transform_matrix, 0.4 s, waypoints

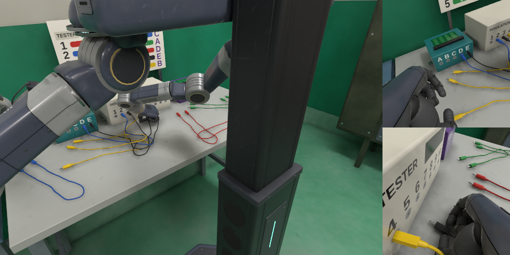R 599 -78 -4, 40 -4 -91, -10 -99 0, 9, tips 18 30 106, 18 64 108, 7 44 74, -10 40 67, -22 39 60. L 446 339 153, -3 -41 -91, -100 9 0, 12, tips 17 -28 106, 17 -66 108, 6 -43 74, -10 -40 66, -21 -39 60. Base. Camera -343 361 532, 69 -52 -50, -62 -79 -3
right matrix: 0.909 -0.103 0.404 0.599 -0.094 -0.995 -0.041 -0.078 0.406 0.000 -0.914 -0.004; gripper: 0.009; thumb: 0.018 0.030 0.106; index: 0.018 0.064 0.108; middle: 0.007 0.044 0.074; ring: -0.010 0.040 0.067; little: -0.022 0.039 0.060
left matrix: -0.079 -0.996 -0.034 0.446 -0.909 0.086 -0.409 0.339 0.410 -0.002 -0.912 0.153; gripper: 0.012; thumb: 0.017 -0.028 0.106; index: 0.017 -0.066 0.108; middle: 0.006 -0.043 0.074; ring: -0.010 -0.040 0.066; little: -0.021 -0.039 0.060
base: 0.000 0.000 0.000

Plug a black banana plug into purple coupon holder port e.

right matrix: 0.910 -0.103 0.402 0.598 -0.094 -0.995 -0.041 -0.079 0.404 0.000 -0.915 -0.006; gripper: 0.003; thumb: 0.018 0.033 0.106; index: 0.018 0.058 0.107; little: -0.021 0.039 0.060
left matrix: -0.079 -0.996 -0.034 0.446 -0.909 0.086 -0.409 0.339 0.410 -0.001 -0.912 0.153; gripper: 0.011; thumb: 0.017 -0.027 0.106
